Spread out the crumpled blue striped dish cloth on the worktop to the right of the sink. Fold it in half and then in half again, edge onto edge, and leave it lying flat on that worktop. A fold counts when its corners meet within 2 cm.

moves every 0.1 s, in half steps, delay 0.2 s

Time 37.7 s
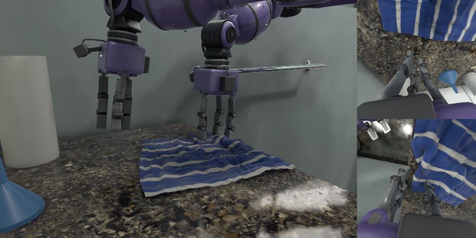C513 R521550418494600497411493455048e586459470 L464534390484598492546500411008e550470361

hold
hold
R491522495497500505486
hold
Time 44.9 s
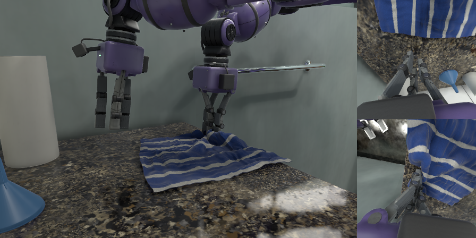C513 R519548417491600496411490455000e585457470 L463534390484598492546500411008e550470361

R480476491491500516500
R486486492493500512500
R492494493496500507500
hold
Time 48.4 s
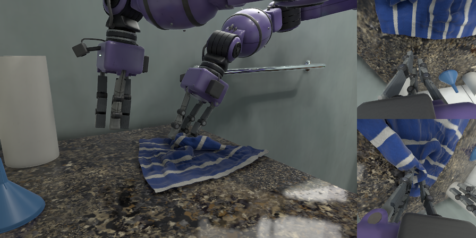C513 R499548406453585476425447461022e587470476 L463534390484598492546500411008e550470361

R465484480496500511500
R481468489496500507487
R508446507499500502500
R533438523503500495500
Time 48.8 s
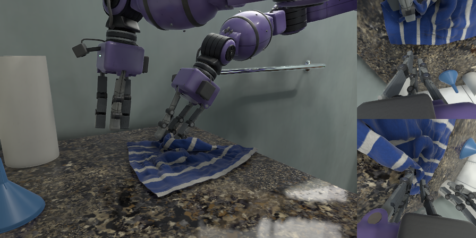C513 R491545401446579472430439464022e588473469 L463534390484598492546500411008e550470361

R556454539507500488500e487442575
R566476542507500483500
R552490534506500485500
R532496520504500489500
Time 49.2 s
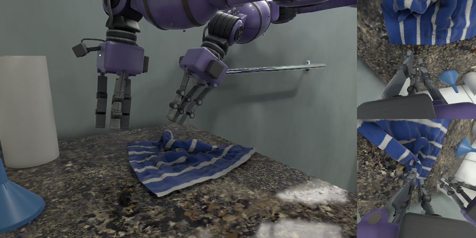C513 R499534407449582474427443462008e585463481 L463534390484598492546500411008e550470361

R516500509
R505500503
hold
hold
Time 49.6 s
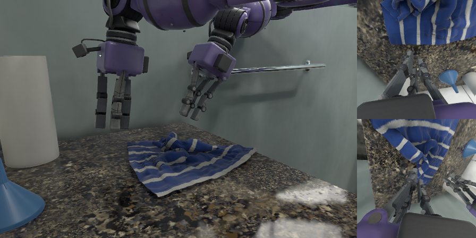C513 R505533411454586477424448461008e585459489 L463534390484598492546500411008e550470361

hold
R515510494499500502500
R530522487498500503500
R548534481498500503500
R558538478497500505500
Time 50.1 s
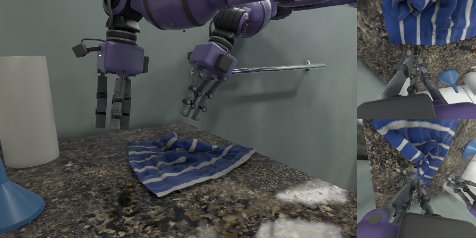C513 R506534410454585476424448461008e585459489 L463534390484598492546500411008e550470361

R552534481
R535522487498500503500e502506504
R515512494
hold
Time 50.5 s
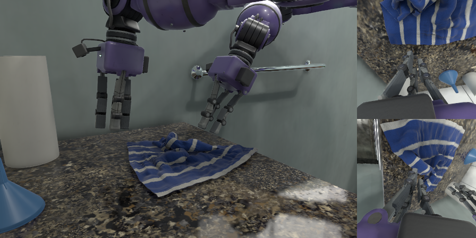C513 R517541406451583475426445462008e586463492 L463534390484598492546500411008e550470361

R500502500
hold
R500498500
hold
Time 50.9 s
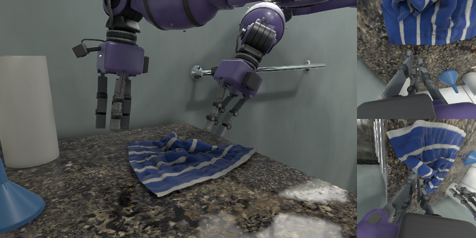C513 R519543405450583474426444463008e586463492 L463534390485598492546500411008e550470361

R500498500
R500498500
hold
hold
R494490494497502498500 L504506514
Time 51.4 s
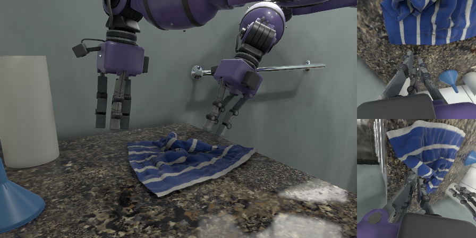C513 R519543405450583474426444463008e586463492 L463534390484598492546500411008e550470361

R485478487492504493500 L507514532
R474466474485508489500 L510522547
R464464466481512489500 L511526554
R457480458481512489500 L510522547
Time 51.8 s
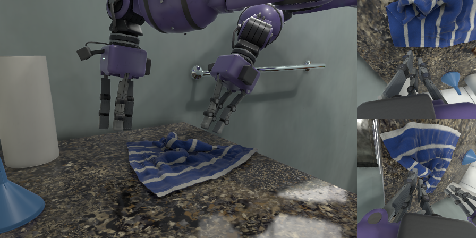C513 R517539403452583472423445467008e586462491 L464536394484598492546500411008e550471362

R456502457484510491500 L507514532
R467516465491506495500 L503508515
R481520480497502498500
R492514493
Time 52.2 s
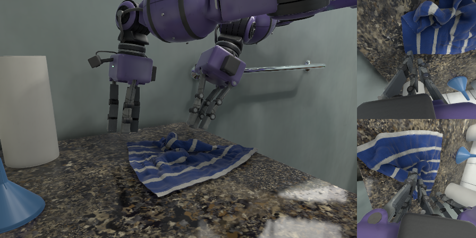C513 R508537394457583465417448480008e586465482 L466540403484598492546500411008e549474366

hold
R500500500 L502500501
hold
hold
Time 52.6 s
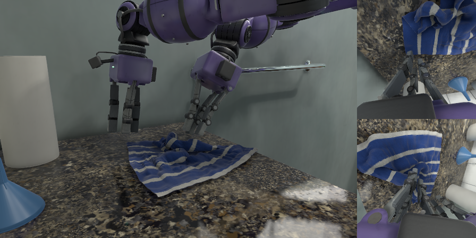C513 R507539393457583465416449481008e586468477 L466540403484598492546500411008e549474367

hold
R500514500 L500514500
R500530500 L500530500
R500538500 L500540500
R497536501 L498538499
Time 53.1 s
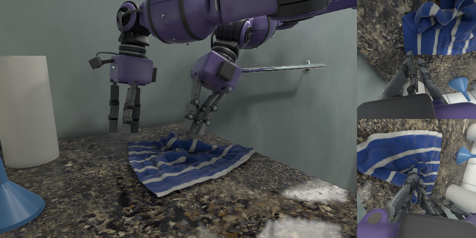C513 R507539393457583465417448481008e587469477 L466541403484598492546500411008e549475367

R500532500 L500532500
R502524501 L500524500
R513512505e497498514 L496516495
R525508509e494492531 L490516490
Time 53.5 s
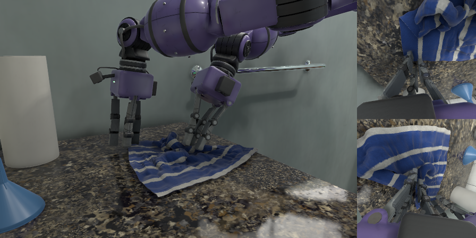C513 R506548393457583465417448481008e588474475 L466549404484598492546500411007e549478369

R530504512 L484516484
R530502512 L479514481
R532502513 L480514482
R534502513 L480514482
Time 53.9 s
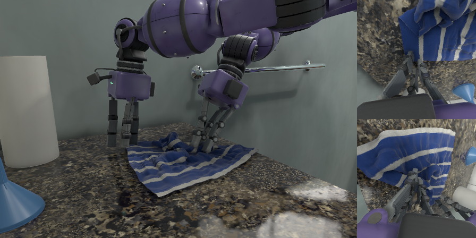C513 R512549395456583465417448481006e587473480 L464550402485599493546501411007e549478371

R534502513 L480512482
R532502513 L479512484
R532502513 L478512483
R533502512 L479512484
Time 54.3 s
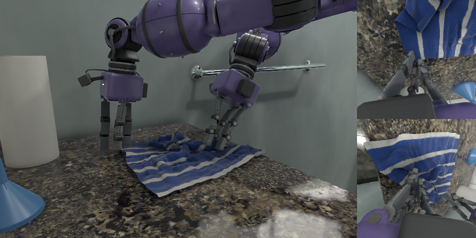C513 R520549397456583465417448481006e587472488 L461550400485599494546501411006e548478375

R531502511 L481510485
R525502509 L485508487
R511500504 L489508491
R503500499
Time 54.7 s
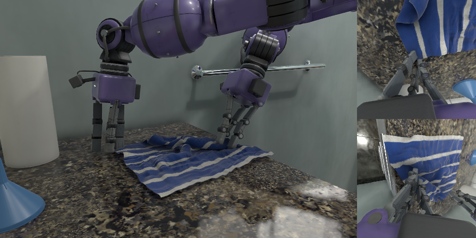C513 R527549400456583465417448481006e588472494 L457550397485599493546501411005e546477380

hold
hold
hold
hold
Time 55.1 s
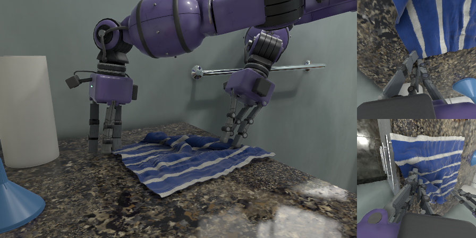C513 R529549401457583465417448481006e588472496 L455550396485599493546500411005e546476382

R498504499
hold
R498504499
hold
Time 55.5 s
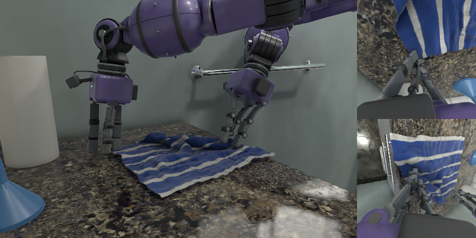C513 R529549401457583465417448481006e588472496 L455550396485599492546500411005e546476382

hold
R498494499 L500496496
R497482501 L500486496500498500540
R498474503504498498500e494468499 L501476498500496500540
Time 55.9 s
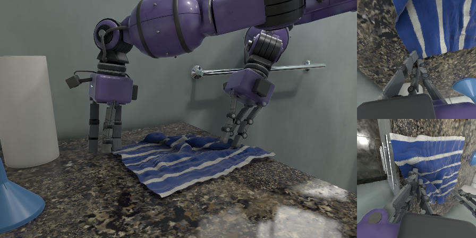C513 R529549401457583465417448481006e588472496 L455550396485599492546500411005e546476382

R502472508510496494500 L505468503502490501540
R502468517515494490500 L512458500504480500540
R498466529520490486500 L517456498505472498540
R486472549523488483500 L520462502505468498540
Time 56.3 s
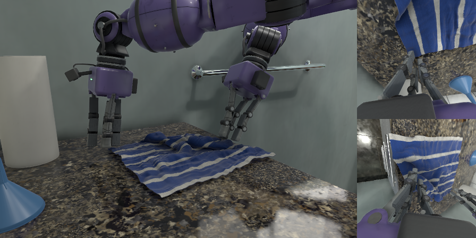C513 R528544402459585467416451478008e587466495 L456545396485599492549501413009e546475378

R478482568523488479500 L523476504505466496527e502486476
R473490577522490478500 L524484502505464496500e504490477
R473494572520490481500 L523488504505464498500
R481496554514492487500 L525492505505464498500
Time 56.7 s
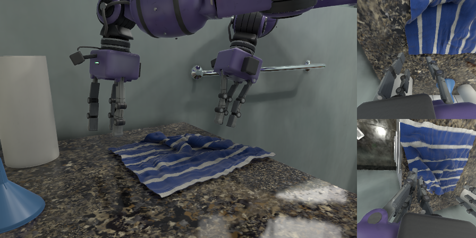C513 R527539410470593478414463465008e586458494 L460538396487599493566503425055e547472371

R490500534509496492500 L528496504504464498500
R495500518 L526498503504464498500
R497500505503500499500 L527500506504464498500
L527500506504464498500
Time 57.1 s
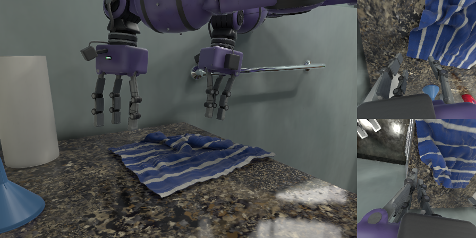C513 R522537424483598488413479456008e585457493 L465535397490599493584505446067e548472366

L525500505504466498500
L525500505504466498500
L527502506503464499500
L527502506503464499500
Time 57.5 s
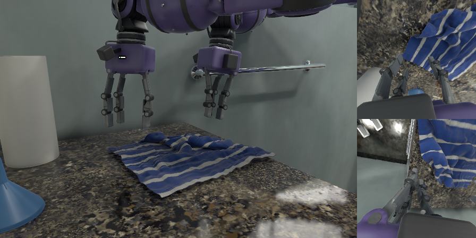C513 R521537425484598489412481456008e585456493 L471535398493600494596505474067e550473362

L527500506504464498500
L527500506504464498500
L528502504504464498500
L526502503504464498500
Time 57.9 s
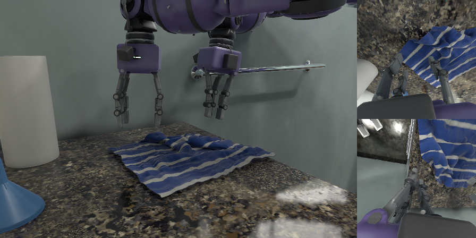C513 R521537425484598490412481456008e585456493 L476535399495600494600505498067e552475359

L525500505504464498500
L526500508504464498500
L526500508503464499500
L528502504503464499500
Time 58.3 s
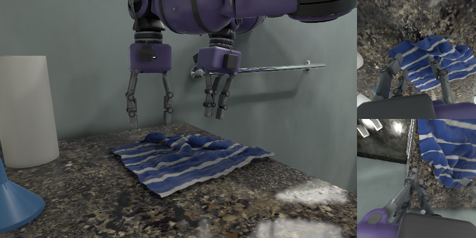C513 R521537425484598490412481456008e585456493 L483535400498600496595503529067e554476355

L529504505505466498500
L532510504504468498500e514504480
L534516505504470498500
L530520503503480499500
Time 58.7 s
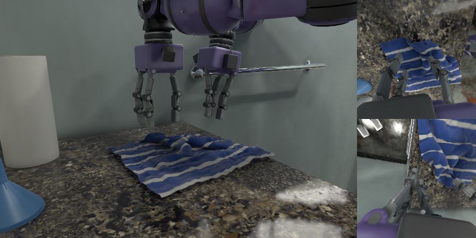C513 R521537425484598489412481456008e585456493 L488535402499600498586502552067e557478351

L526524503501490498500
L513514501
L504506500
hold
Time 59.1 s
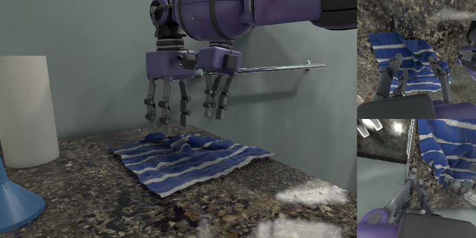C513 R521538425484598489412481456008e585457493 L495539403499600500574501567067e560480348

hold
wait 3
R502500501
hold
hold
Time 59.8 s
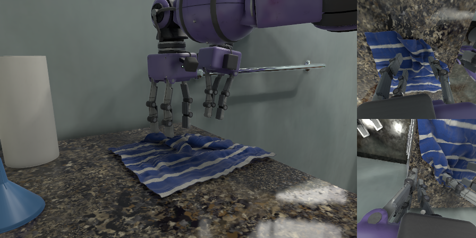C513 R521537425484598490412481456008e585456493 L496540403500600500574500567067e560480347

hold
L498512499
L498524499
L498534499
L497534498
